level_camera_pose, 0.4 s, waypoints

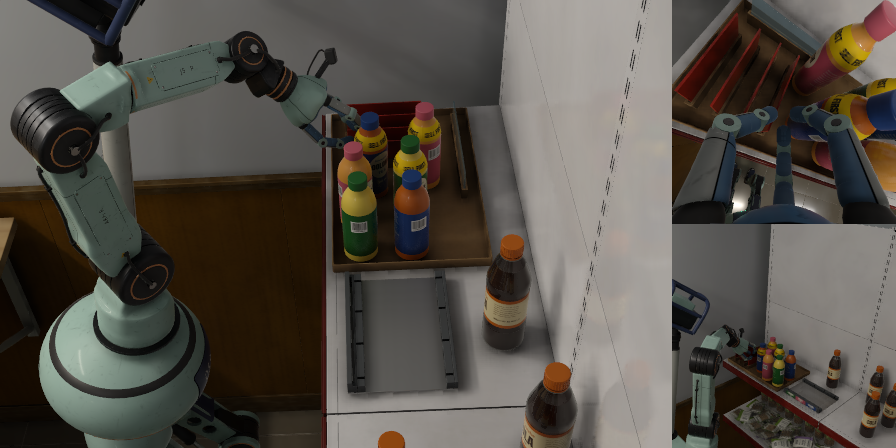R -31 1099 1345, 73 68 1, 2 0 -100, 18, tips 0 -17 147, 14 8 147, -15 8 147. Base. Camera 1199, -4 70 71, 100 6 0
R492775586573568501502500400018t500500500i500500500m500500500 B500500500

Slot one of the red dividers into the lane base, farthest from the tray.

R494780587573569500501499400018
